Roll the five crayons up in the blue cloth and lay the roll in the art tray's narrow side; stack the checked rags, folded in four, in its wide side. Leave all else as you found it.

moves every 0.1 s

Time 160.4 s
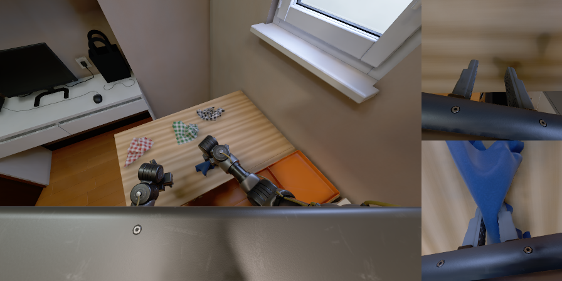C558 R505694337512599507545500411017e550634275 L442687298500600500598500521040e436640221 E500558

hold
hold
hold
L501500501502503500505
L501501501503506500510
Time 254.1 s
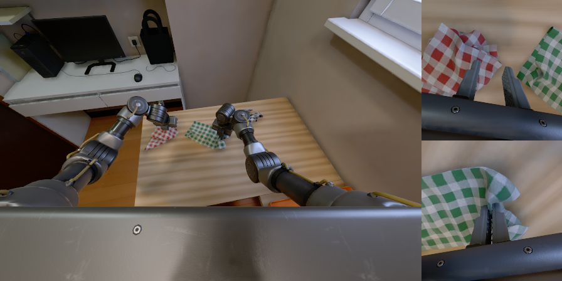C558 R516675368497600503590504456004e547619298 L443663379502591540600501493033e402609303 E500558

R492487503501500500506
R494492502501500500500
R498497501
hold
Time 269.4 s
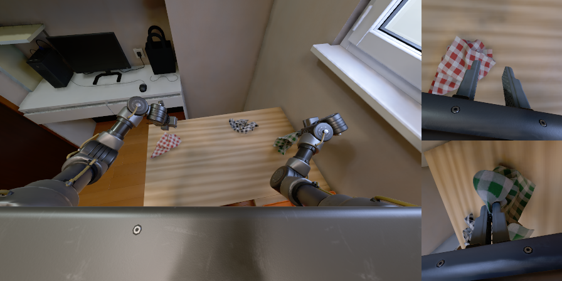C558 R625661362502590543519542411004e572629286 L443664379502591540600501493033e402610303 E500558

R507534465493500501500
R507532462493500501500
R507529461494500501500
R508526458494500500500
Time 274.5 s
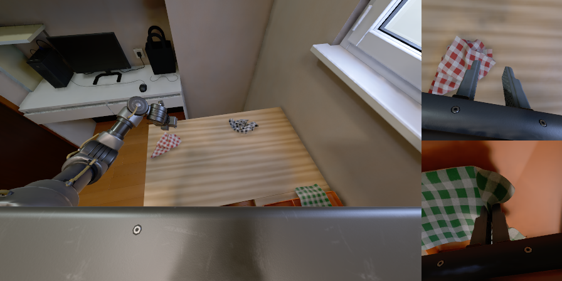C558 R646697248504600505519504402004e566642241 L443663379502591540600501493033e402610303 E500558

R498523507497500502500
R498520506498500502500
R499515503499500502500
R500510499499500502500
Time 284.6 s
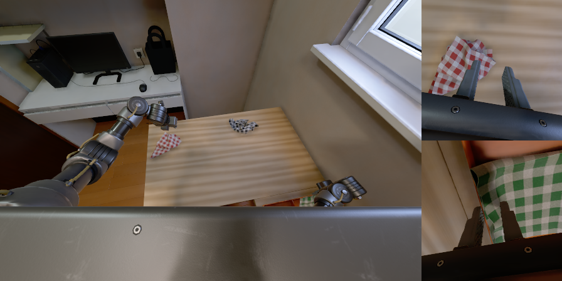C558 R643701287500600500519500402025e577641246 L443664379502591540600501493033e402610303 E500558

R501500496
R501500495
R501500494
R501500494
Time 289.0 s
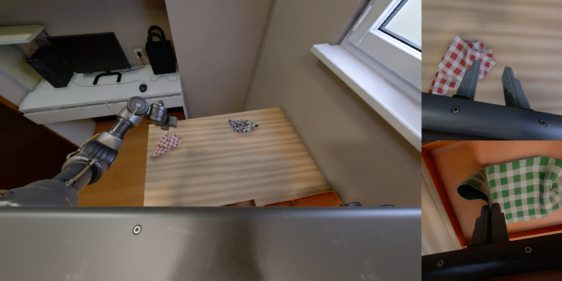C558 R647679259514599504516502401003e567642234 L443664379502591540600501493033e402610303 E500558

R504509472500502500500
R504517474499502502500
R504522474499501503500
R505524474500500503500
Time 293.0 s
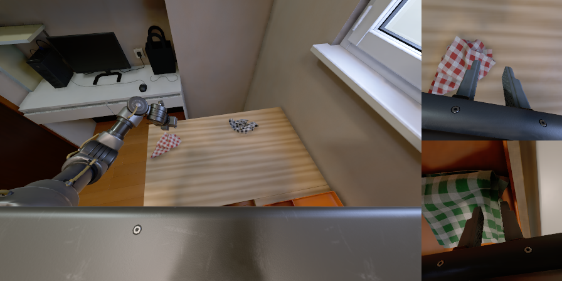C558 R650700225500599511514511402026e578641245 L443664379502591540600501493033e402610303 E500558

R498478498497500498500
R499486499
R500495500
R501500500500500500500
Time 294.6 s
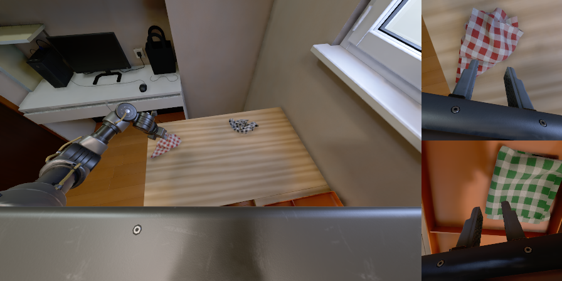C558 R639684255514599504548497412029e558642237 L427674366504597526595504470039e390606298 E500558

R481493542500487497500 L480514485495508502500e485493495
R480494542501486499500 L480515486494508502500
R478496544502486500500 L479516486494508502500
R476496545502486500500 L478517485494508502500
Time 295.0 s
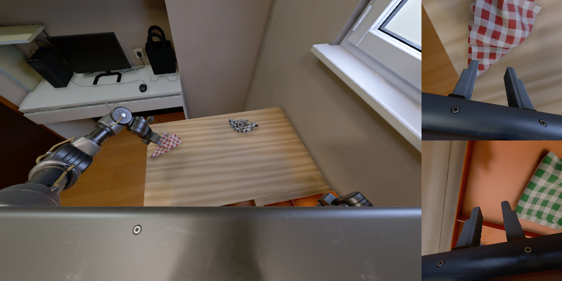C558 R630681273515599507563497422029e555641233 L419680360503598518591504459039e385604296 E500558

R473496546502485500500 L478518485494508502500
R471496546502485500500 L478519485493508502500
R470496546502485500500 L478519486493508502500
R470497545502486500500 L480518487494508502500
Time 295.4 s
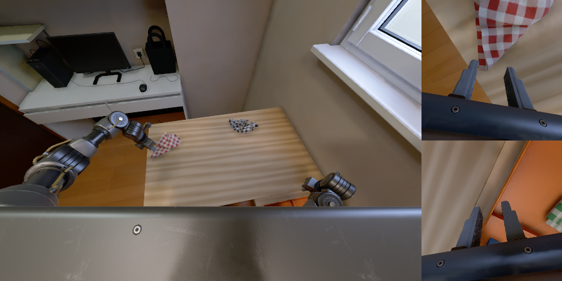C558 R618680292513598512578498437029e556641233 L410688354502600508586502449039e383604295 E500558

R469498544502485500500 L482518489495508502500
R469498542502485500500 L485518490495507502500
R471498538502486500500 L490516493496506502500
R471499536502486500500 L493515496496505501500
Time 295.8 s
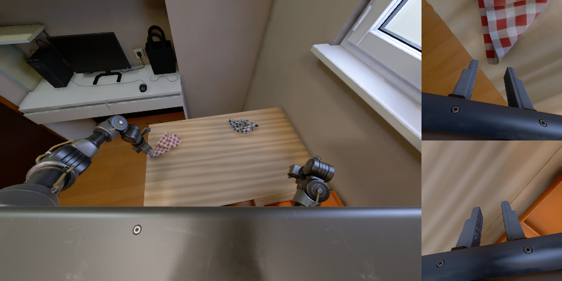C558 R606679308511598517589498454029e559642235 L404695350500600502580501441039e384604295 E500558

R470500534502486500500 L497514498
R468500533501486500500 L500513500
R467500530500486500500 L501513500
R467500527500486500500 L500512501
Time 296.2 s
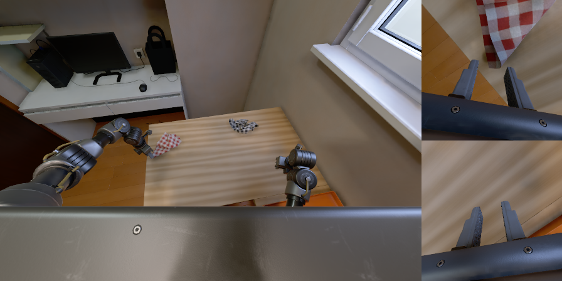C558 R594679320508598519595498470029e562642239 L404700350501600500580500439039e387605297 E500558

R473500521500488500500 L501510501
R481500515501490501500 L501507501
R490500507
hold
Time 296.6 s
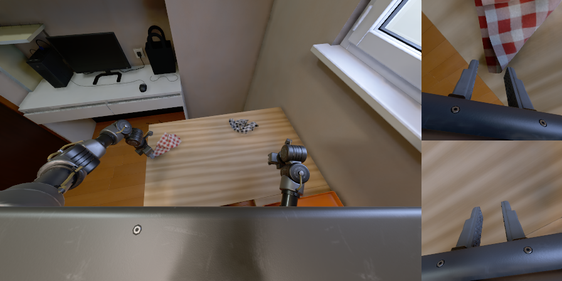C558 R586679326505598520599499484029e561642243 L404703350500600500580500439039e389606297 E500558

R500499500500500500500
hold
hold
hold
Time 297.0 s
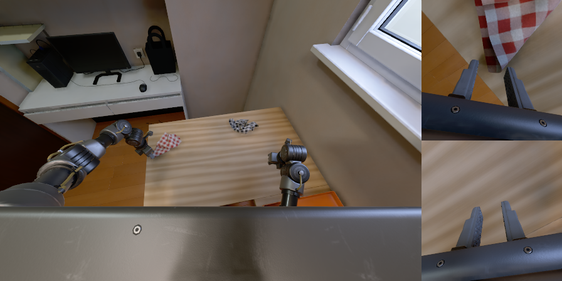C558 R586679326505598520599499484029e561642243 L404703351500600500580500439039e389606297 E500558

hold
L501499500
hold
hold
hold
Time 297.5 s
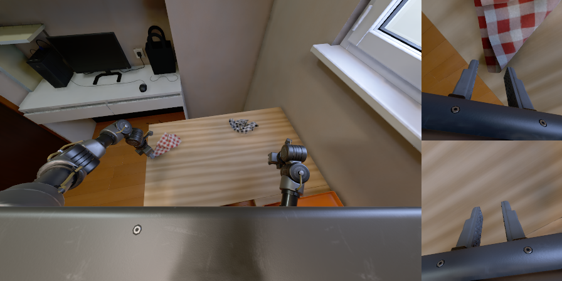C558 R586679326505598520599499484029e561642243 L404703351500600500580500440039e389606297 E500558

L502504499500500500509
L504509499
L504512499
L502512500
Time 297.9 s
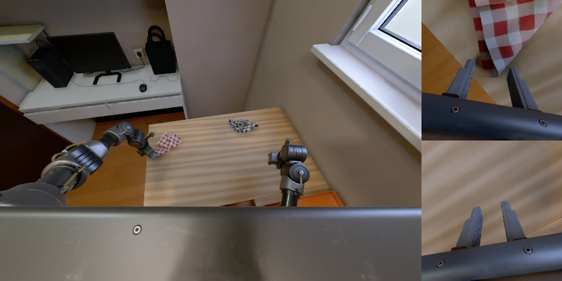C558 R586679326505598520599499484029e561642243 L405706350500600500580500440048e391608298 E500558

L500509500
L500506500
L500503500
L500502500
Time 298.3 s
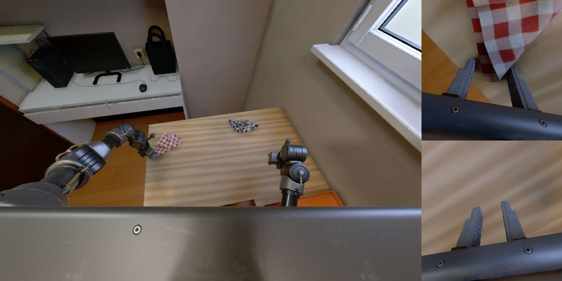C558 R586679326505598520599499484029e561642243 L405709350500600500580500440048e393609298 E500558

hold
hold
hold
L500500500500500500496
hold
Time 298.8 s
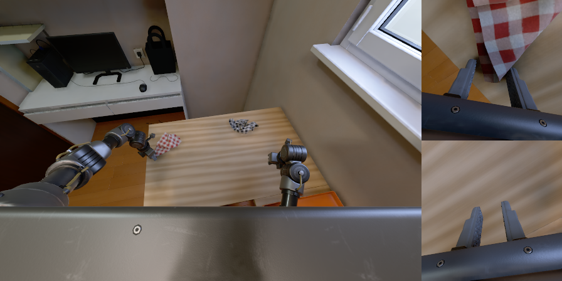C558 R586679326505598520599499484029e561642243 L405709350500600500580500440044e393609298 E500558

L500500500500500500496
L500499500500500500496
L500499500500500500496
L500500500500500500496
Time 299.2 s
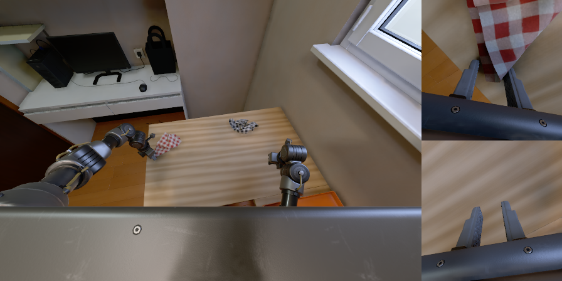C558 R586679326505598520599499484029e561642243 L405709350500600500580500440036e393609298 E500558

L500500500500500500496
L500500500500500500496
hold
hold
L500500500500500500496
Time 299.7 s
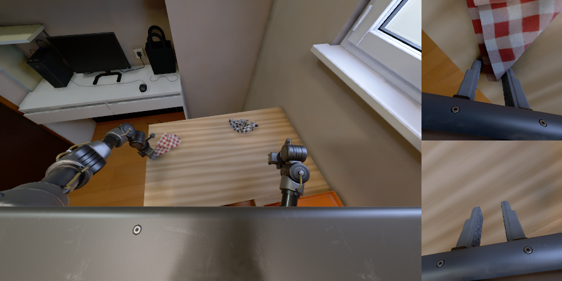C558 R586679326505598520599499484029e561642243 L405709350500600500580500440032e393609298 E500558

L499500501
L499500501500500500496
hold
L499500500500500500496
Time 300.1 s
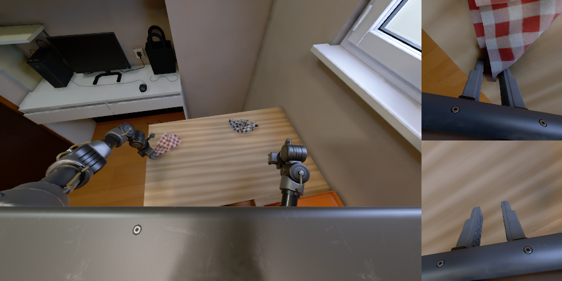C558 R586679326505598520599499484029e561642243 L405709351500600500580500440024e393608299 E500558

hold
L499499500500500500496
hold
L500500501500500500496
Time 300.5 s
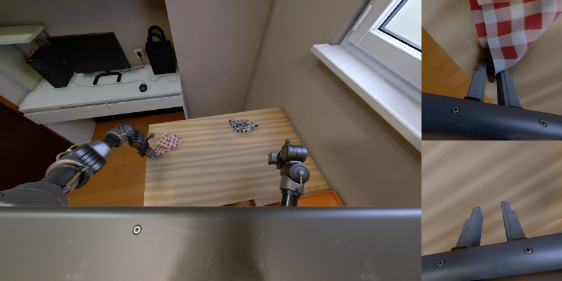C558 R586679326505598520599499484029e561642243 L405709351500600500580500440016e393608299 E500558

hold
L500500500500500500497
hold
L500500499500500500497
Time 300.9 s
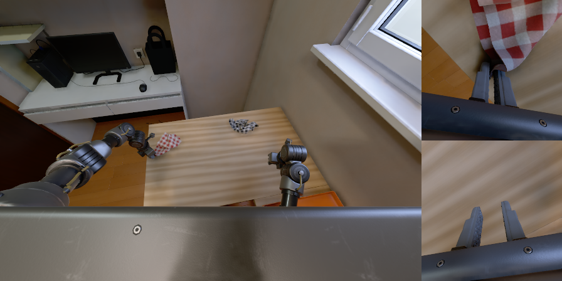C558 R586679326505598520599499484029e561642243 L404709351500600500580500440009e393608299 E500558

hold
L500500500500500500507
hold
hold
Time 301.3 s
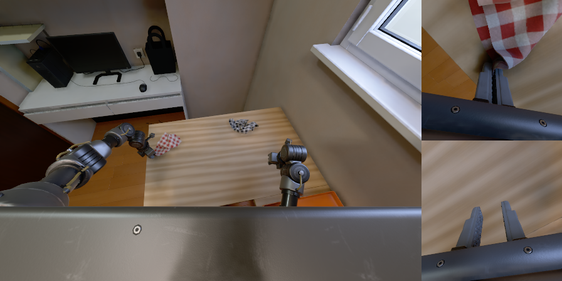C558 R586679326505598520599499484029e561642243 L405709351500600500580500439003e393608299 E500558

hold
L500500500500500500497
hold
hold
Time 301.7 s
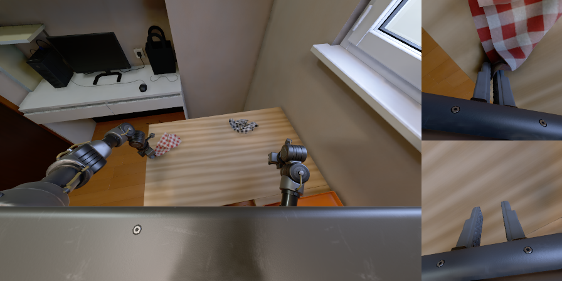C558 R586679326505598520599499484029e561642243 L405709351500600500580500439006e393608299 E500558

hold
L500499500500500500507
hold
hold
hold
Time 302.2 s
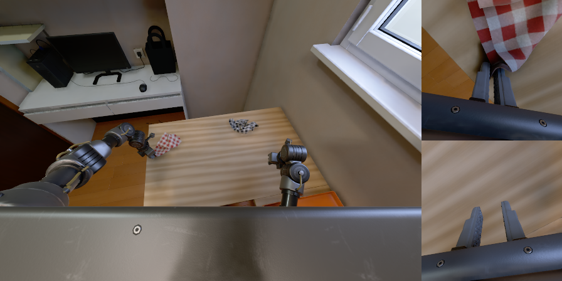C558 R586679326505598520599499484029e561642243 L405709351500600500580500439008e393608299 E500558

L500500500500500500497
hold
hold
hold
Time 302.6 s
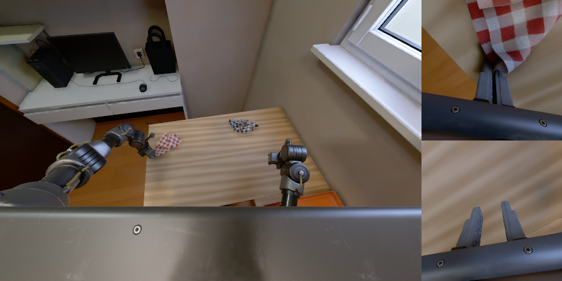C558 R586679326505598520599499484029e561642243 L404709351500600500580500439002e393608299 E500558

L501500500500500500507
hold
hold
hold
L500500499500500500497
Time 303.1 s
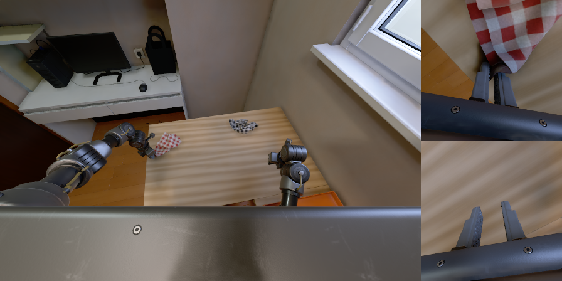C558 R586679326505598520599499484029e561642243 L405709351500600500580500439009e393608299 E500558

hold
hold
L500500500500500500507
hold
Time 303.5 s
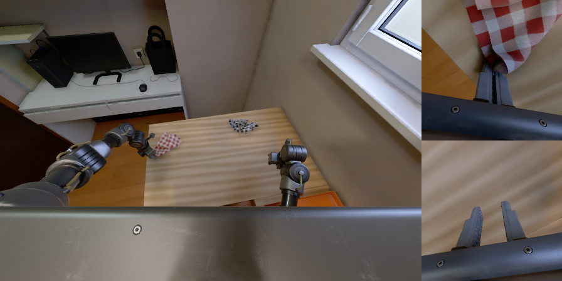C558 R586679326505598520599499484029e561642243 L405709351500600500580500439003e393608299 E500558

hold
L500499500500500500497
hold
hold
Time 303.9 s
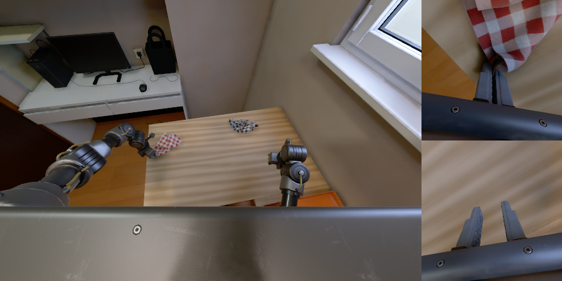C558 R586679326505598520599499484029e561642243 L405709351500600500580500439003e393608299 E500558

L500500500500500500506
hold
hold
hold
L500500500500500500497
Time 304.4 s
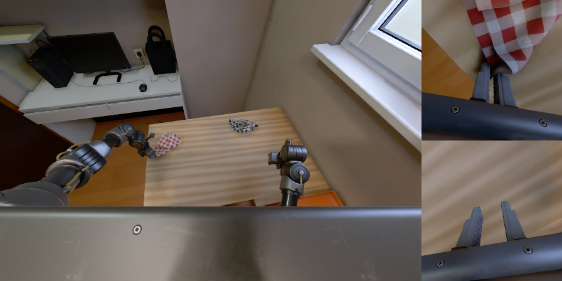C558 R586679326505598520599499484029e561642243 L405709351500600500580500439008e393608299 E500558

hold
hold
hold
hold
L500499500500500500497
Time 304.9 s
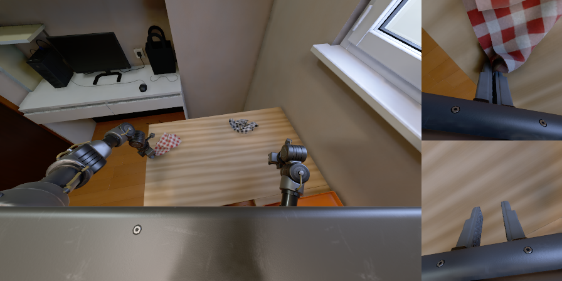C558 R586679326505598520599499484029e561642243 L405709351500600500580500439002e393608299 E500558

hold
hold
L500500500500500501506
hold
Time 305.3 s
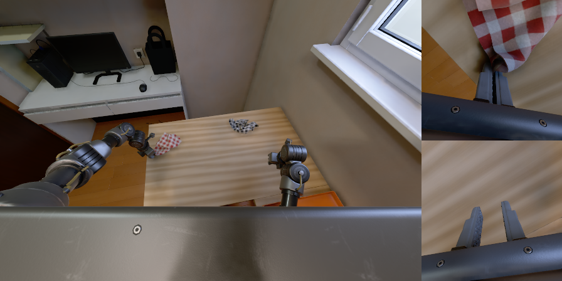C558 R586679326505598520599499484029e561642243 L405709351500600500580500440002e393608299 E500558

hold
hold
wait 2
L502489502504499500500
L505476505507498501500
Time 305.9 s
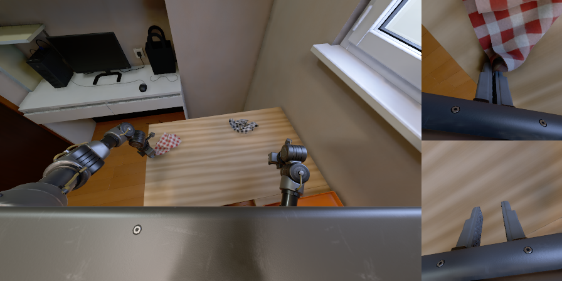C558 R586679326505598520599499484029e561642243 L405706351499600503580503440002e392608297 E500558

L508464506509498502500
L511459506510498502500
L513460506511498501500
L514465505510498500500
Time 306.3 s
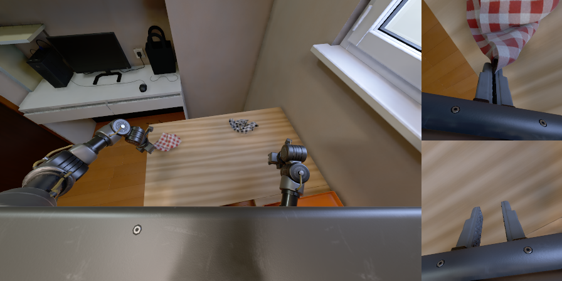C558 R586679326505598520599499484029e561642243 L410690354497598518582513444002e382606291 E500558

L515468505510499499500
L516468506510499499500
L518469505510499499500e491495496
L518469505510498499500
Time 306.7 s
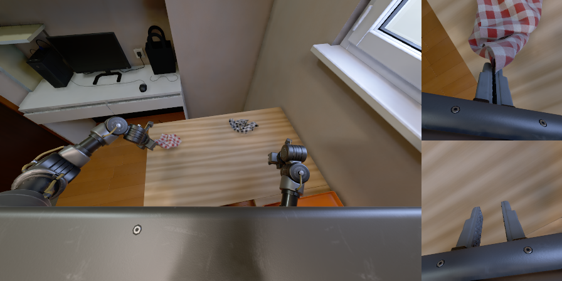C558 R586679326505598520599499484029e561642243 L416677356497595531583520448002e378605288 E500558

L519470506510498499500
L520471506510499499500
L521471506510499499500
L522470505510499499500
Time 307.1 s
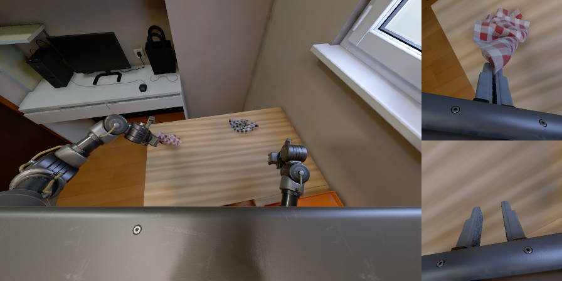C558 R586679326505598520599499484029e561642243 L423667358498590543584525452002e377604288 E500558

L522471505509499499500
L522471505509499499500
L523471505508500497500e504490514
L524471504507501496500e500481519
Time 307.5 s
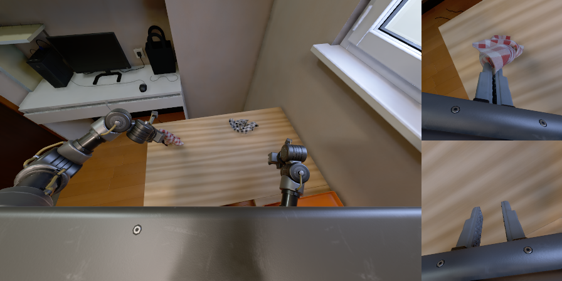C558 R586679326505598520599499484029e561642243 L434653360500583555585529456002e379603292 E500558

L526471504506501495500e499476522
L527471503505501494500e501475523
L528470502505502494500e503474524
L529471500505502495500e506474526
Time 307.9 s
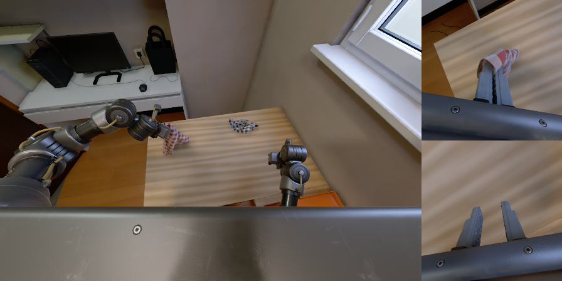C558 R586679326505598520599499484029e561642243 L445641361508579561587525457002e379593301 E500558

L530471500506502495500e509472526
L531471500506502494500e512470525
L532472500505502494500e515469526
L533473500505502495500e519468528
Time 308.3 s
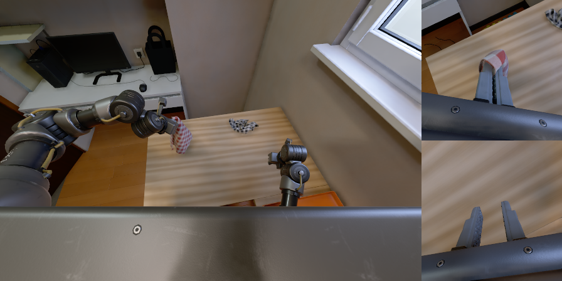C558 R586679326505598520599499484029e561642243 L457630361515572567587522457002e384581312 E500558

L533476499505502495500e523468526
L533477499505501495500e525468527
L533479499505501495500e528466526
L534480499505502495500e530466523
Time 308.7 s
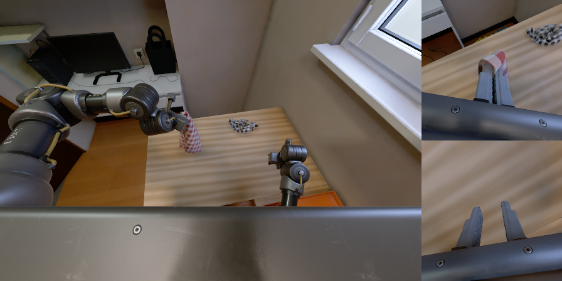C558 R586679326505598520599499484029e561642243 L469622361520567572588519457002e394568322 E500558

L537482498503503495500e531467521
L541483496501504494500e532468518
L545484495500505494500e533477514
L548485494500506494500e532488510
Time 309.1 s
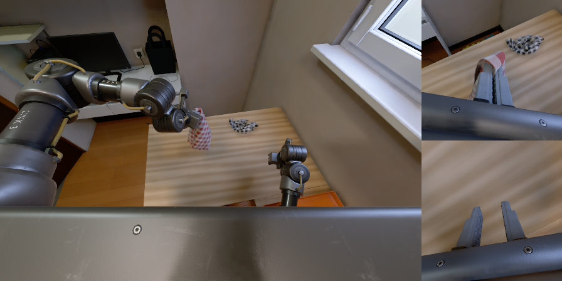C558 R586679326505598520599499484029e561642243 L488614359531563572587513452002e407556330 E500558

L550485494500506494500
L551485494501506494500
L550486493501505494500
L548488493500505495500
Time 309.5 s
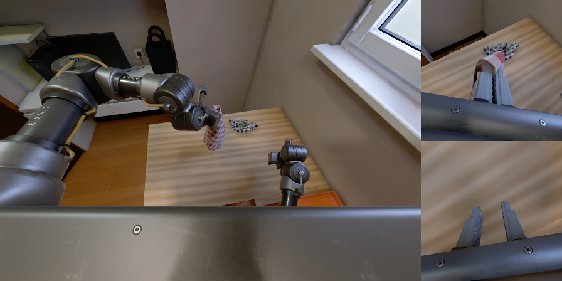C558 R586679326505598520599499484029e561642243 L508609357541559570584507445002e421555333 E500558

L542489494500505495500
L535492495500504495500
L525494496500504495500
L516496496500504496500
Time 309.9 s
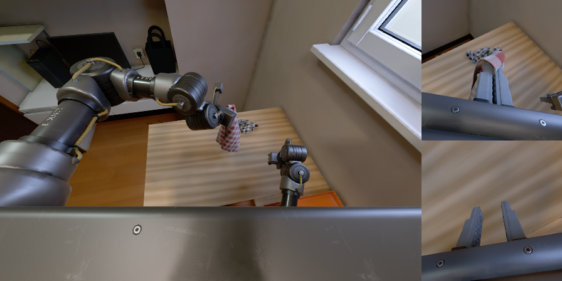C558 R586679326505598520599499484029e561642243 L521606355548557567580501441002e429557334 E500558

L507497498
hold
hold
hold
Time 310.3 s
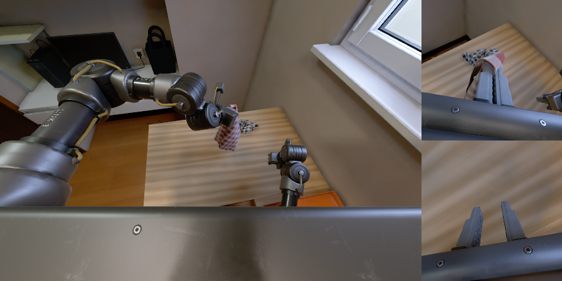C558 R586679326505598520599499484029e561642243 L523605355550556566580500440002e429558334 E500558

hold
hold
hold
hold
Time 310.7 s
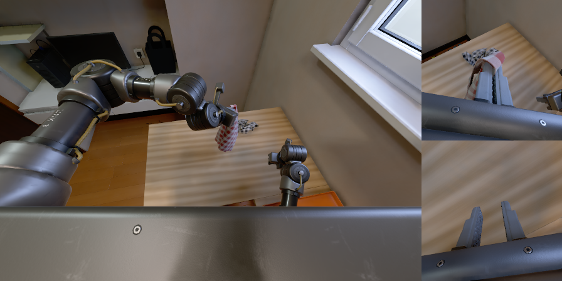C558 R586679326505598520599499484029e561642243 L523605355550556566580500440002e429558334 E500558

hold
hold
hold
hold
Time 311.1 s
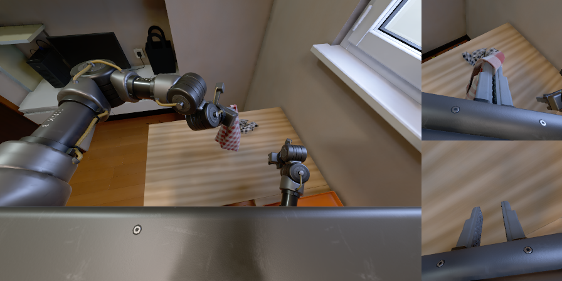C558 R586679326505598520599499484029e561642243 L522605355550556566580500440002e429558334 E500558

hold
hold
hold
hold
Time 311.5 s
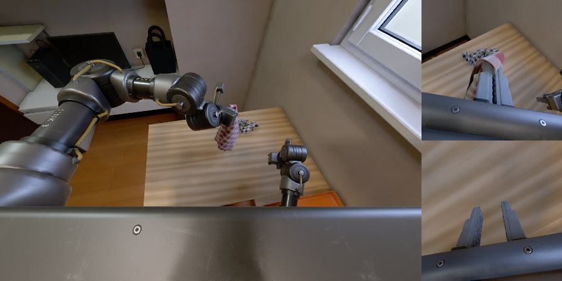C558 R586679326505598520599499484029e561642243 L523605355550556566580500440002e429558334 E500558

hold
hold
hold
hold
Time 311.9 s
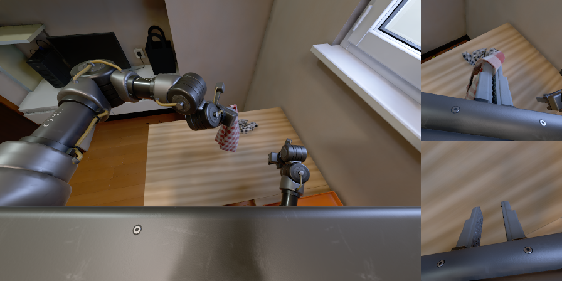C558 R586679326505598520599499484029e561642243 L523605355550556566580500440002e429558334 E500558

hold
hold
hold
hold
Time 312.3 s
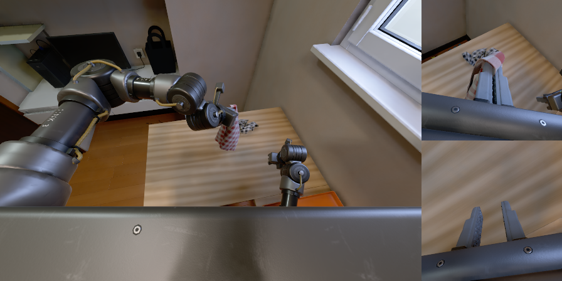C558 R586679326505598520599499484029e561642243 L523605355550556566580500440002e429558334 E500558

hold
hold
hold
hold
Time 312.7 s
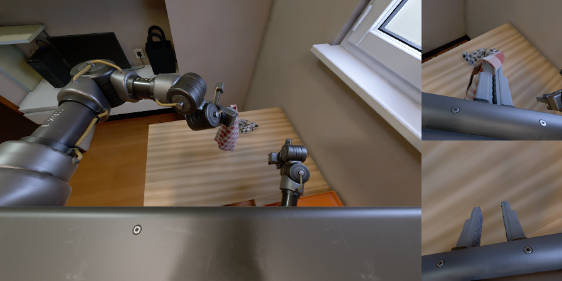C558 R586679326505598520599499484029e561642243 L523605355550556566580500440002e429558334 E500558

hold
hold
hold
hold
